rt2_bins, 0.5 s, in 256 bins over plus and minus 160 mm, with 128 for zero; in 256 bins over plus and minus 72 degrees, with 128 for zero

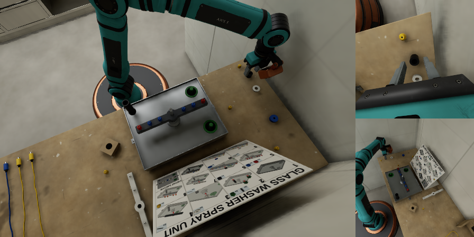R 349 659 38, 0 0 -100, -11 99 0, 46. Camera 725 220 712, -36 6 -93, 29 95 -6

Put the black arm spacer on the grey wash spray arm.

0 128 128 118 128 128 128 149
